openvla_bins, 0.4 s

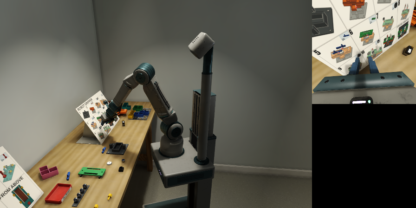R -371 138 1496, -48 56 67, 66 -28 70, 26. Base. Camera 771, -2 -93 -35

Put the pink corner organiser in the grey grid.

112 139 89 127 140 131 60 128 128 128
